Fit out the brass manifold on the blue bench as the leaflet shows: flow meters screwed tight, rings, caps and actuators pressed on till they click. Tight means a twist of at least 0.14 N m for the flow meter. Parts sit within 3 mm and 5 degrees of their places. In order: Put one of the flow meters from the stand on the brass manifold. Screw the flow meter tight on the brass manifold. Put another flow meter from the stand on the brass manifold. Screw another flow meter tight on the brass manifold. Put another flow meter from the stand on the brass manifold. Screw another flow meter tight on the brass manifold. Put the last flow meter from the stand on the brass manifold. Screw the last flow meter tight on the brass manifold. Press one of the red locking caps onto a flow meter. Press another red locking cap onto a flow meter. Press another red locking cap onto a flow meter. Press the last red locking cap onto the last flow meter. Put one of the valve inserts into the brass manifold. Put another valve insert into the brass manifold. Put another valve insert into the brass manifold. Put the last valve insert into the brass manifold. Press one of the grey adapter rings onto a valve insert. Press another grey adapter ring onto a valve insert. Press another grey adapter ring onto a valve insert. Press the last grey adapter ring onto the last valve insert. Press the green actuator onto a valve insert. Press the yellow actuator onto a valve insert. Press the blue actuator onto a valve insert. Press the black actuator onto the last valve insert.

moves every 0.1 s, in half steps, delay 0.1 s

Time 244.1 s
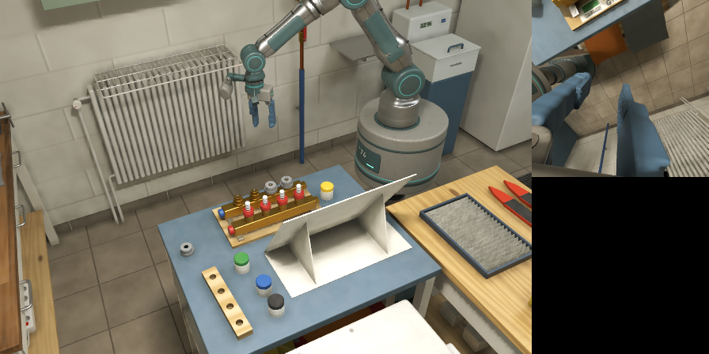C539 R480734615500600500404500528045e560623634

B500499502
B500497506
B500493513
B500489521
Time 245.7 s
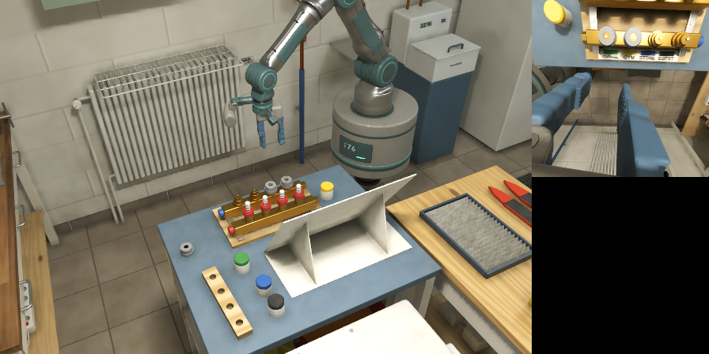C539 R490734577500600500403500476045e550623634

B503456583
B503456584
B504456585
B504456585
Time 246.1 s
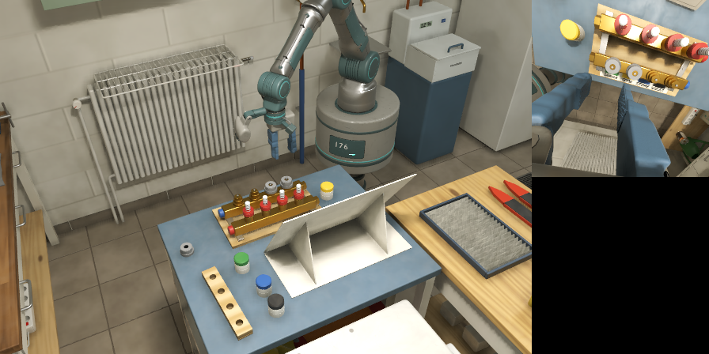C539 R501734563500600500412500453045e545623632

B503456584
B503457583
B503458581
B503459578
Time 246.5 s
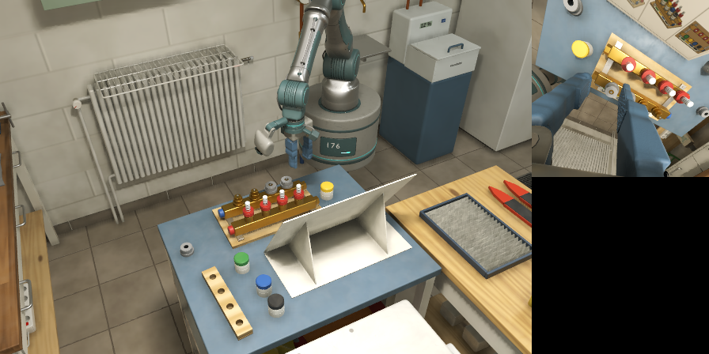C539 R515734551500600501426500432045e541623629

B503461574
B503463571
B502465567
B502468562
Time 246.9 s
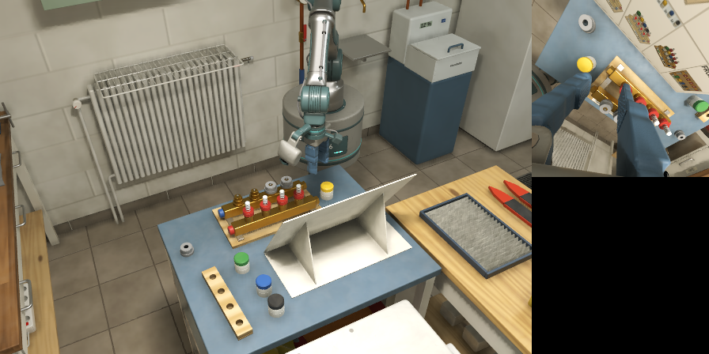C539 R530734544500600501443500418045e538623626

B501471556
B501474551
B501476545
B501480538
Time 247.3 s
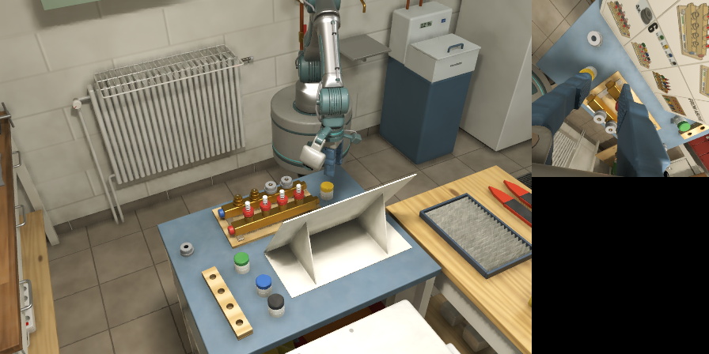C539 R541734541500600500456500410045e536623623

B501483532
B500487525
B500491518
B500495510
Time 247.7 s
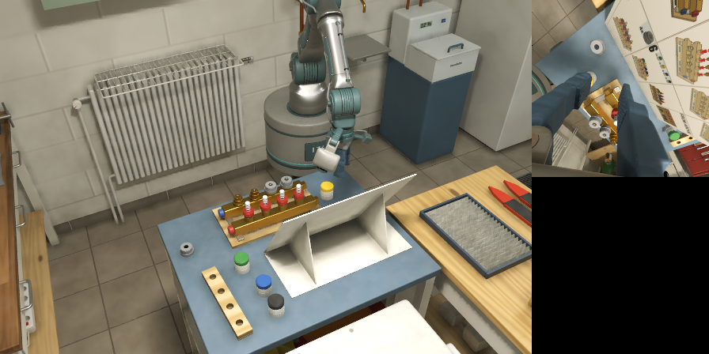C539 R547734540500600500463500407045e535623621

B500497504
B500492500
B500482499
B500471500
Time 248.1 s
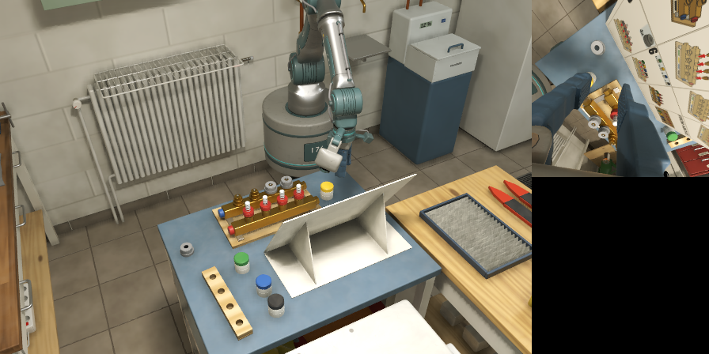C539 R545734539499600500464500407045e532623620

B500460500
B500451500
B500444500
B500438500
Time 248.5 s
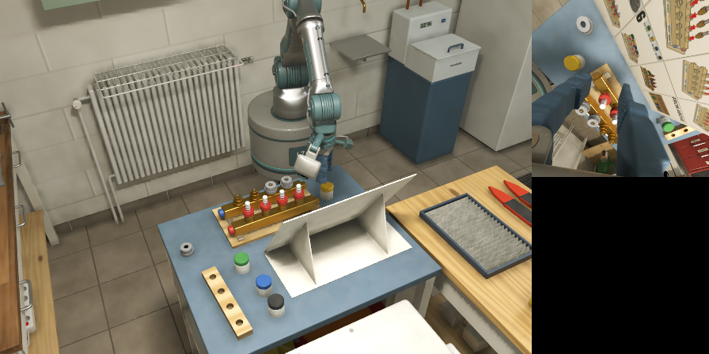C539 R526734530500600500464500407045e514623612

B500434500
B500433500
B500434500
B500437500
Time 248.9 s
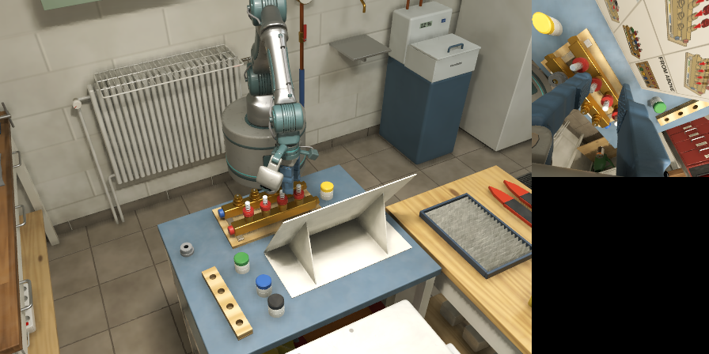C539 R500734519500600500464500407045e488623600

B500441500
B500448500
B500457500
B500467500
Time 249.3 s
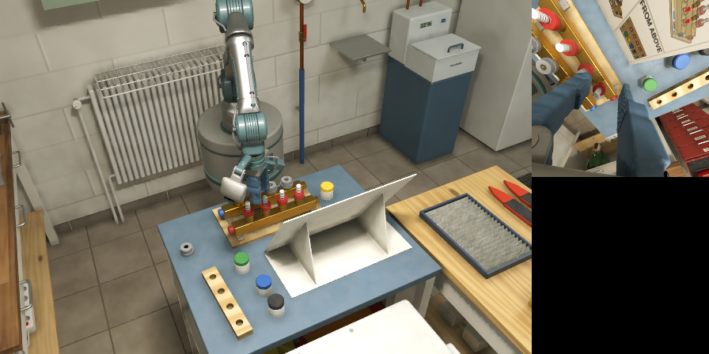C539 R479734510500600501464501407045e467623591

B500477500
B500488500
hold
hold
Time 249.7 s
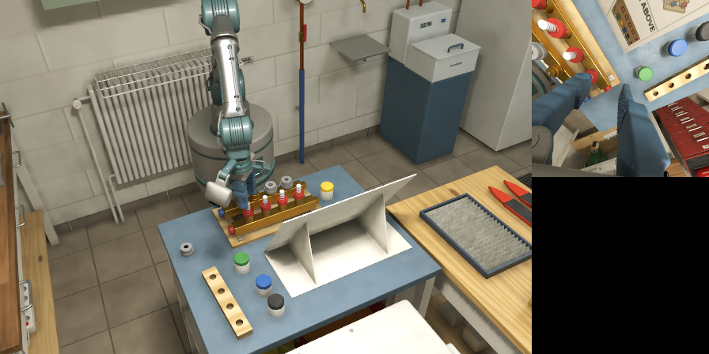C539 R473734507500600500464500407045e461623589

hold
hold
hold
hold
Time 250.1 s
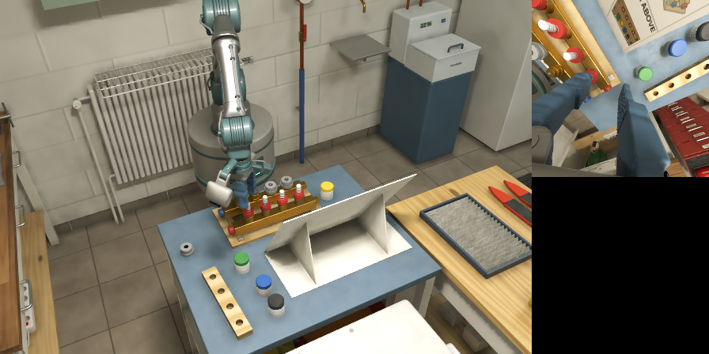C539 R473734507500600500464500407045e461623589

R472504500500496500500
R441516496500492500500
R416534493500486500500
R406552491500480500500
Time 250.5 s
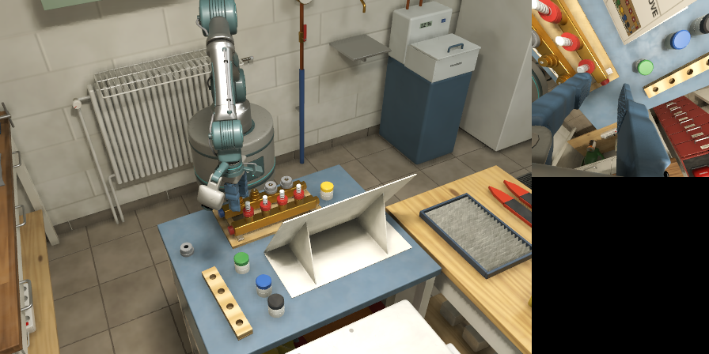C539 R462738506500600501470500405045e457624586

R396560490500478500500
R392562490500480500500
R392566490498480500500
R398568492498480500500
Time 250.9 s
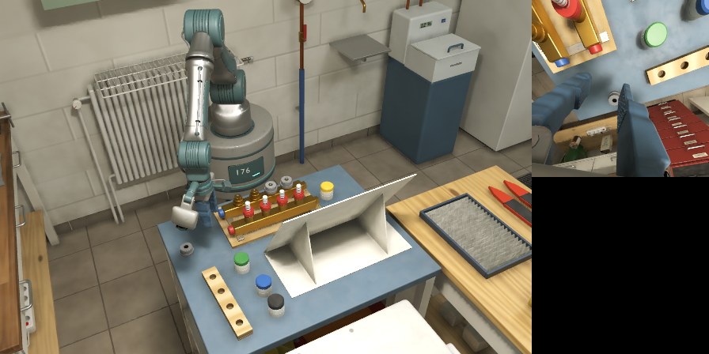C539 R439752503501600501485501401045e446631578

R416566493498484502500
R435562495498488502500
R461552497498492502500
R482538500
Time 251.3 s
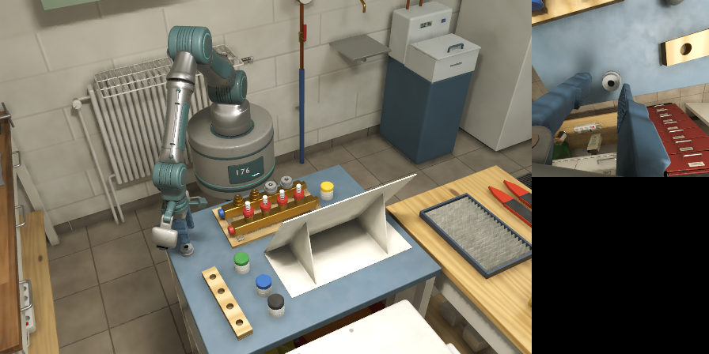C539 R425766501500600500495500400045e438639570

R496518503
R500504502
R500498502500500500500
hold
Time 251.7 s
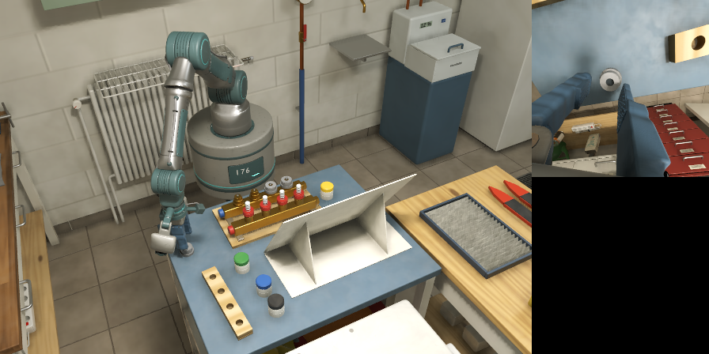C539 R424769501500600500495500400045e438640569

hold
R504516501
R504536499
R504542499
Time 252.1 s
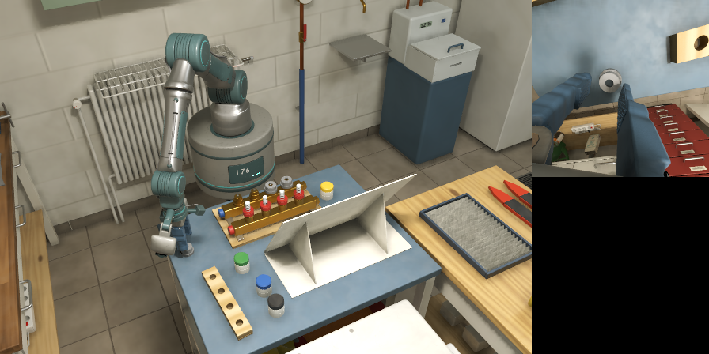C539 R424773501500600501495501400045e437643567

R502532502
R501516508
R501504510
hold
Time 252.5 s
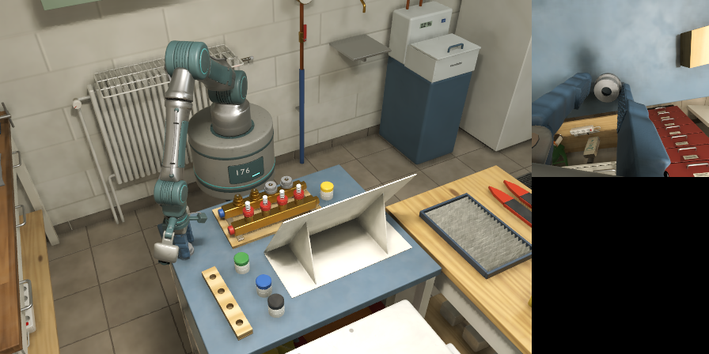C539 R424778501500600500495500400045e437645565

hold
R500496502500500500480
hold
hold
hold
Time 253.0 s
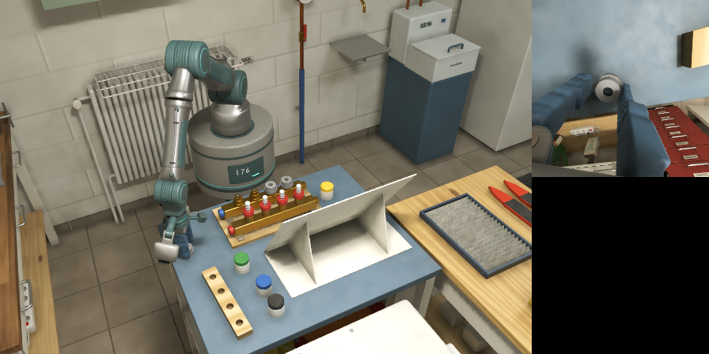C539 R424778501500600500495500400036e437645565

hold
hold
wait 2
R507474507500498500500
R516452516500496502500
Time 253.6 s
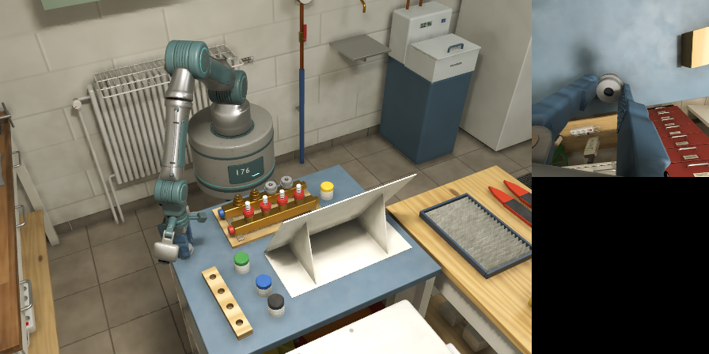C539 R424778501500600501495501400035e437644566

R537440531498492502500
R557442547500488502500
R573444563500478502500
R585446573502466502500
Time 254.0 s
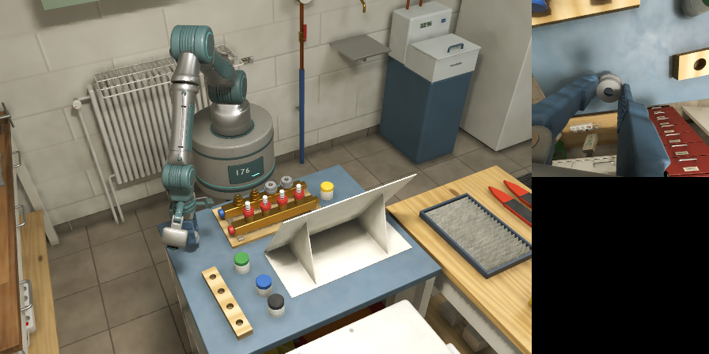C539 R433766509498600499503500400035e445632577

R590446581502456500500
R590448583501450496500
R592452582503458495500
R596456580503470495500
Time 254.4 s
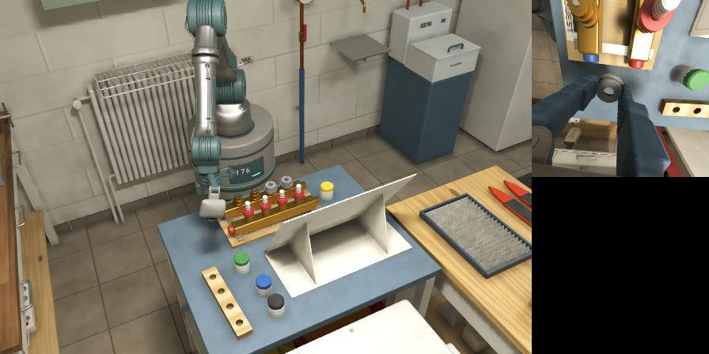C539 R452755526498600498535499406035e454620593

R597466578504482497500
R593474576502492498500
R580486566
R562498552
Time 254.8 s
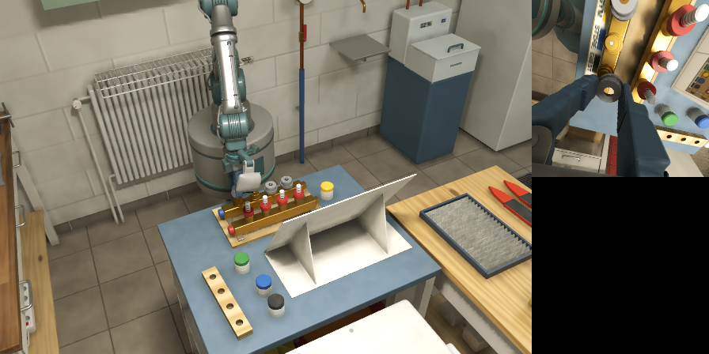C539 R472749542499600499546500411035e461614606

R541514535
R523520521502500498500
R510514511
R503504504
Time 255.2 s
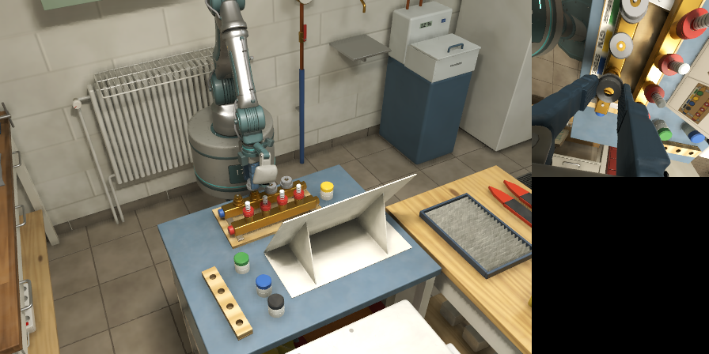C539 R480752549500600500546500411035e464614606

hold
hold
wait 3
R498498500
hold
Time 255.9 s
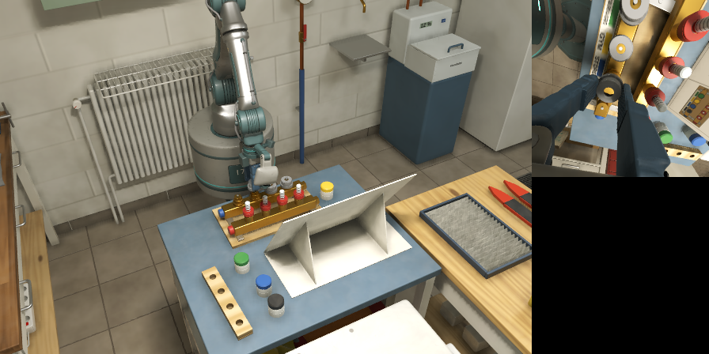C539 R480752549500600500546500411035e464614606

hold
hold
R501514506498500502500
R501528508497500505500
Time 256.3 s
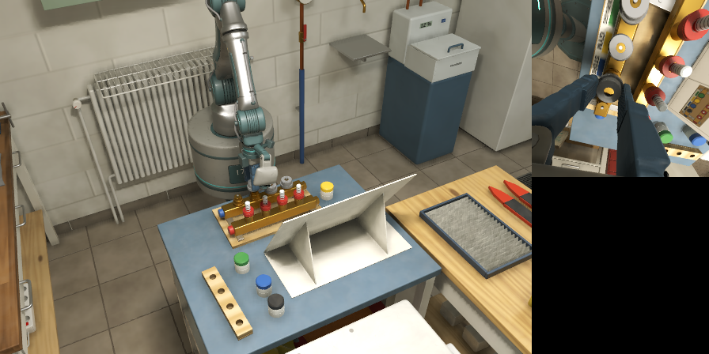C539 R480754549500600500546500411035e464614605

R501532506499500504500
R501528504
R501524504
R501520504
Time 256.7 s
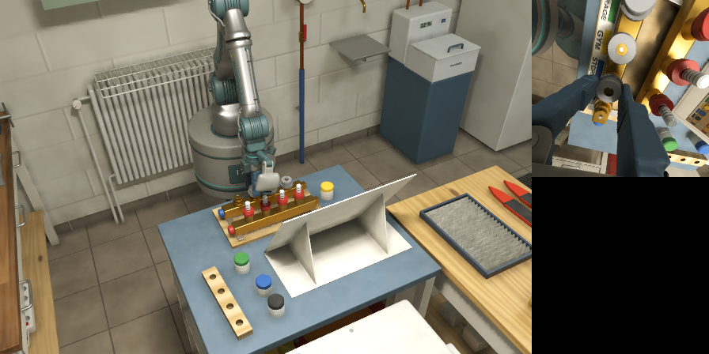C539 R480760549498600499546500411035e466617600

R500518502
R500518502
R500516502
R500514502
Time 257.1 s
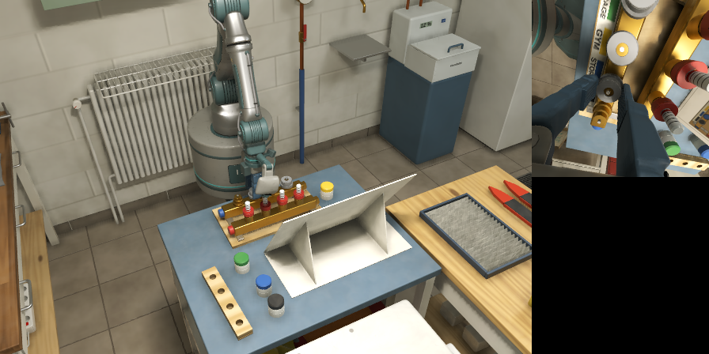C539 R480762549497600499546501411035e467618598

R500504502
R500494502
R501492504
hold
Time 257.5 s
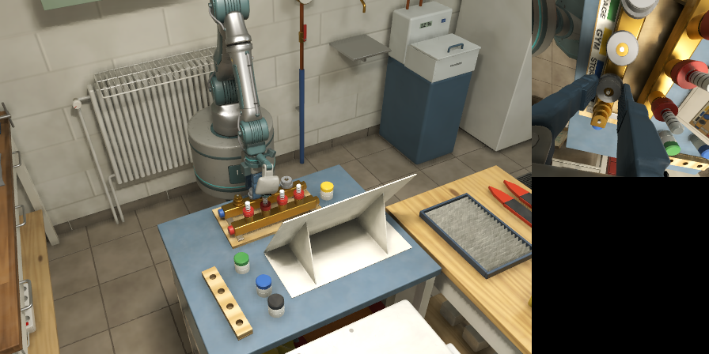C539 R480762549498600499546500411035e466618599

hold
R501496504
hold
hold
hold
R500498502
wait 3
R500498502500500500510
hold
hold
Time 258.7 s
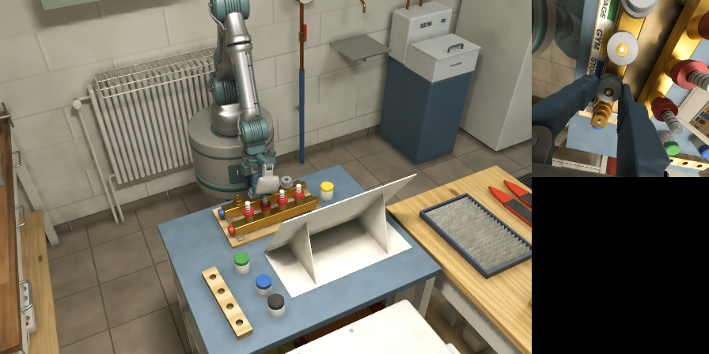C539 R480762549498600499546501411037e466618599

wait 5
R501498504
hold
hold
R500494502
R502486500
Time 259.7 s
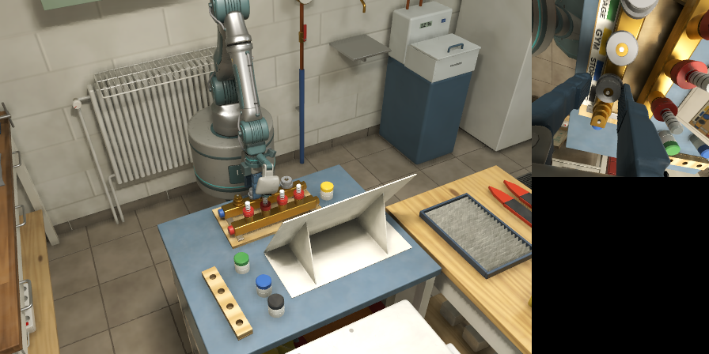C539 R480762549498600499546500411046e466617599

R504466499498498500500
R506448501498494500500
R519446507500482500500
R536456509502466500500
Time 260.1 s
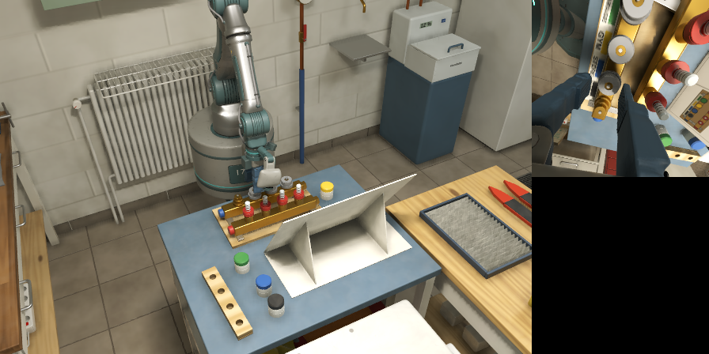C539 R482753550498600498551500414046e465614607

R554466511502446500500
R571472515502430498500
R584482521502418498500
R594490526502412498500
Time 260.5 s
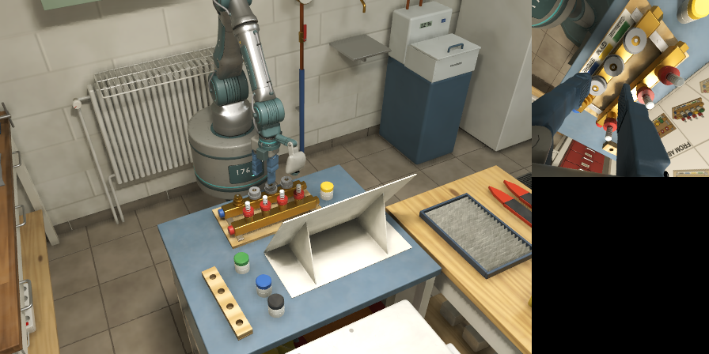C539 R496747553498600498586500449046e469613611

R607500530500408498500
R611512533500408498500
R608522536502410498500
R600526535504410499500
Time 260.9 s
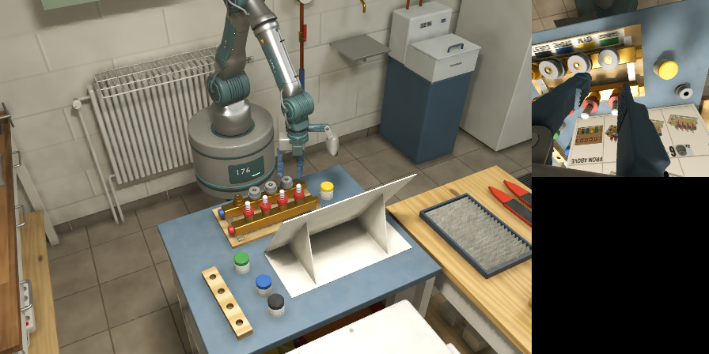C539 R519749560499600498599501515046e479615611

R593526528504410497500
R586526523504410497500
R584528513502410498500
R585528505502408500500
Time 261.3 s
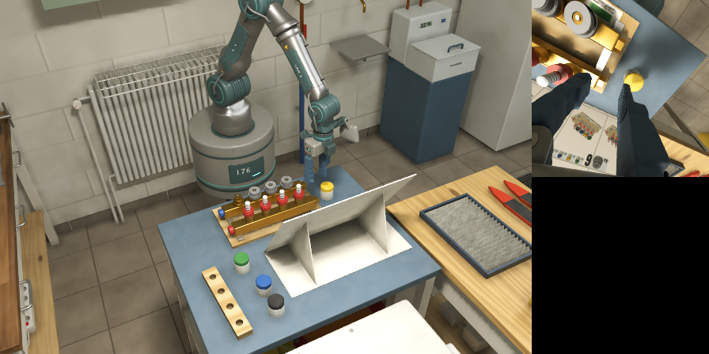C539 R539755564500600499567501574046e492621608

R585530499502410500500
R584532495502414498500
R574536494502424498500
R560538494502436498500
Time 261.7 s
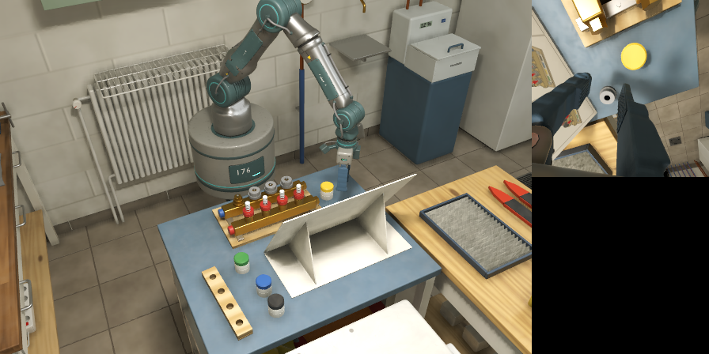C539 R557763564499600500510500600046e505630604

R540536495500456498500
R522530497500476498500
R508518499500490498500
hold
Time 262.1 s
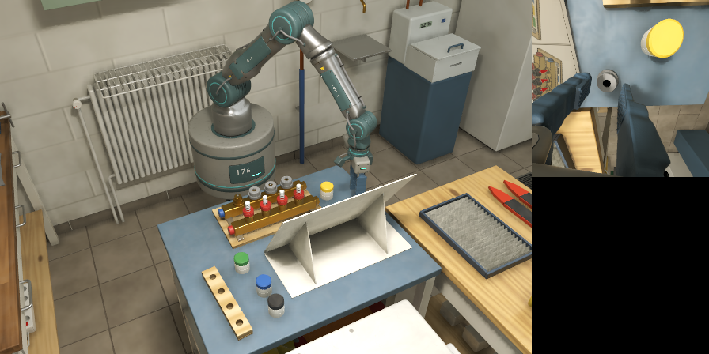C539 R564769563500600500487499599046e511636601

hold
hold
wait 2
R496496499
hold
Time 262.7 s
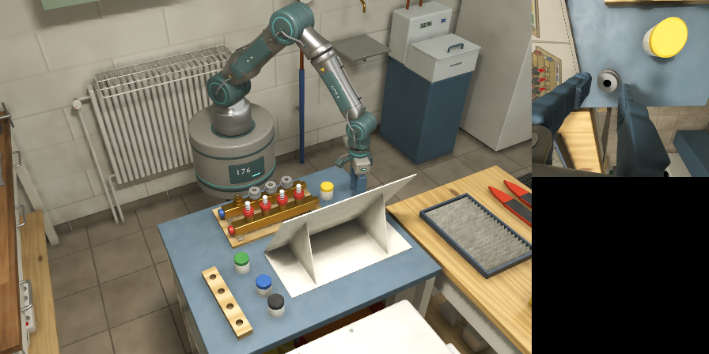C539 R563769563500600500487500599046e511636601

hold
hold
R500518500
R502536500
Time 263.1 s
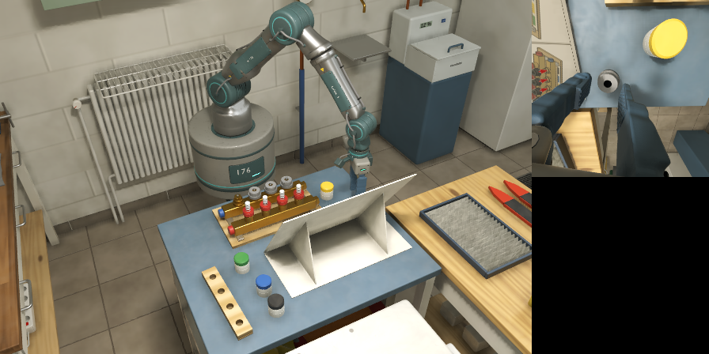C539 R563771562500600500487500599046e511636600

R502542500
R500534500
R498518498
R497504496
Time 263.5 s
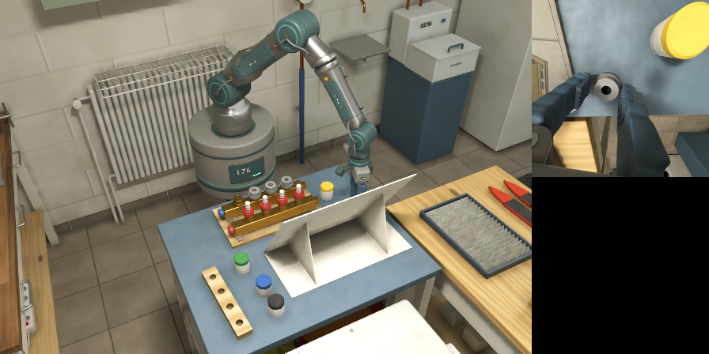C539 R564779562500600500487500599046e515641598

hold
hold
R498496500500500500480
hold
hold
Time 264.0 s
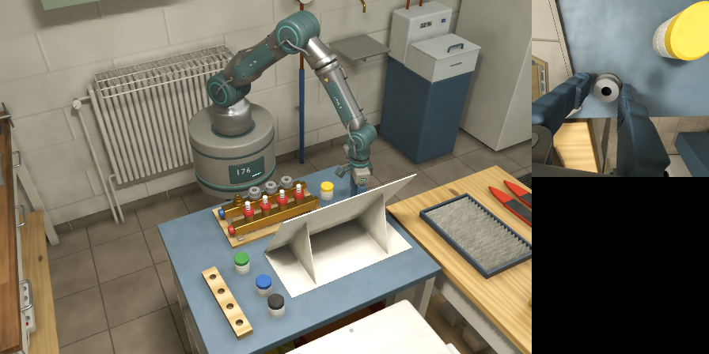C539 R564778561500600500487500599041e515641597

hold
R496498503
hold
hold
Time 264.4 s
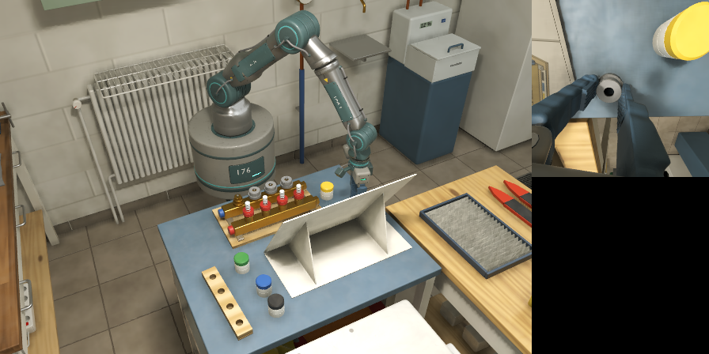C539 R564778561500600500487500599035e515641597

hold
R490472501
R480448503
R457434508498498502500
R431438511499498506500
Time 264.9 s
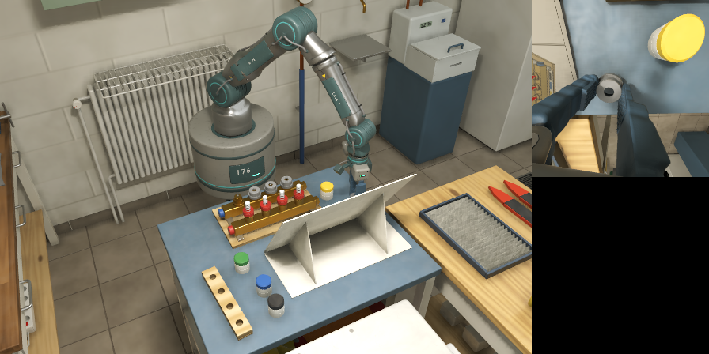C539 R561772562500600500487500599035e509634601

R405440515499498506500
R385444516501498506500
R375448517501500506500
R375452515501502506500
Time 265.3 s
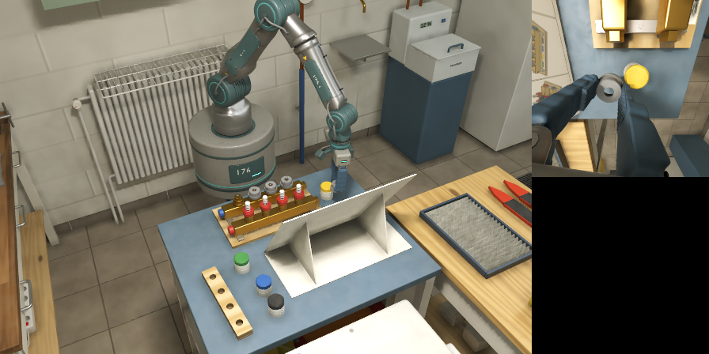C539 R540759565497600499485500599035e493622607

R374454511501504506500
R374456505501506504500
R372458495500508500500
R373462485499510496500
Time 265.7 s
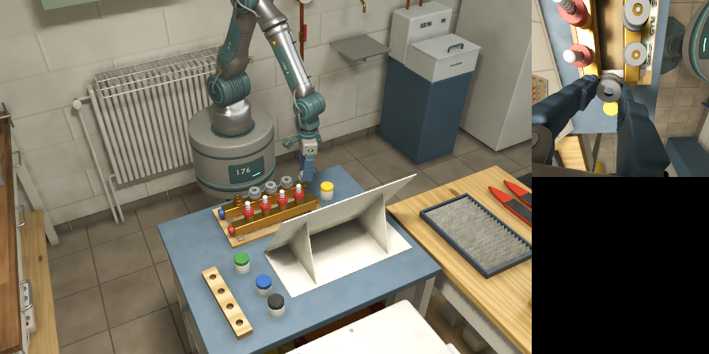C539 R514750566496600500489500599035e475613615

R373470473501510496500
R374480465502510498500
R376494460500512500500
R380506460498512500500
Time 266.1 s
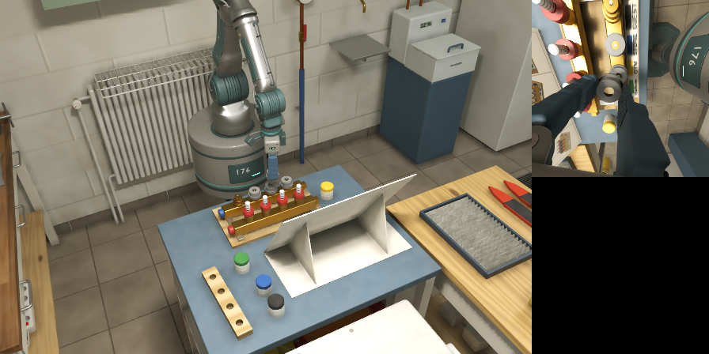C539 R487745559500600501496499600035e462610618

R394518466498510502500
R416524473498508502500
R445528481499506504500
R468528490
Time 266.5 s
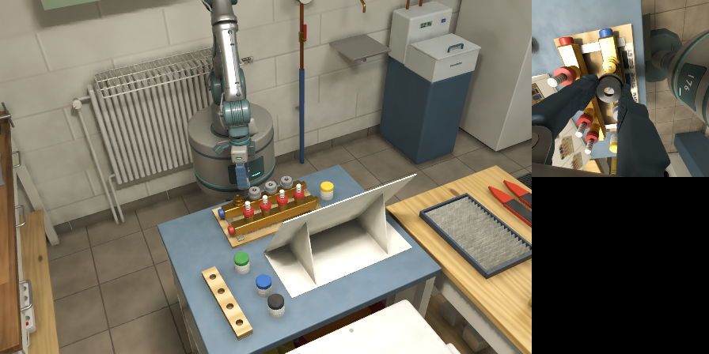C539 R467749552501600500503500600035e457612611

R487518496498502502500
hold
hold
hold
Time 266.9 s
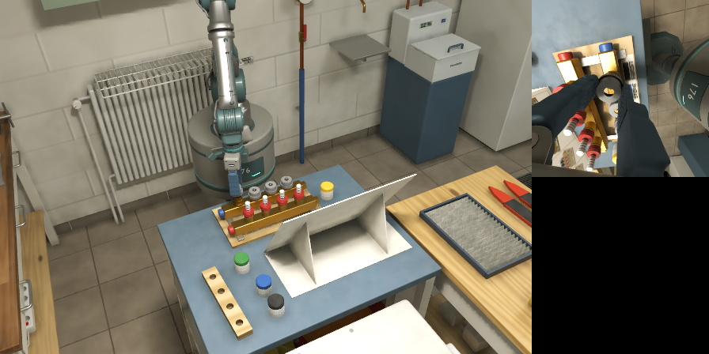C539 R464753551500600500505500600035e457613608

hold
hold
R502498502
hold
hold
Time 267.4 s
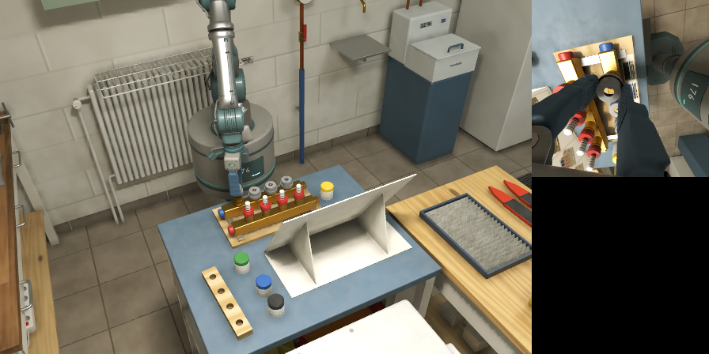C539 R464753551500600500505500600035e457613608

hold
R502514502
R504530501
R502534502
R500526502
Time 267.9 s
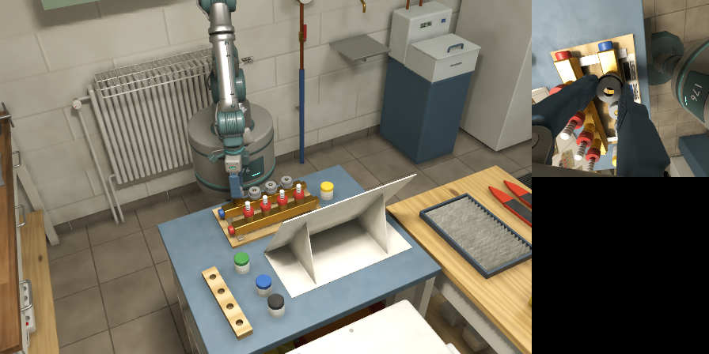C539 R465757551500600500505500600035e458615603

R501522504
R500522502
R500524502
R500518500
